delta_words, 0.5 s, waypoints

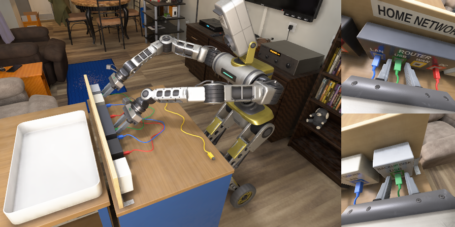R -369 669 1107, -71 64 -30, -40 -1 92, 36. L -235 671 803, -70 65 -31, -40 0 91, 36. Base. Camera 1543, 1 59 81, 100 -1 0

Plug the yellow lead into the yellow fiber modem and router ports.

R right 12 up 15 away 6 cw 2 L right 21 up 20 away 5 ccw 3 B500500500
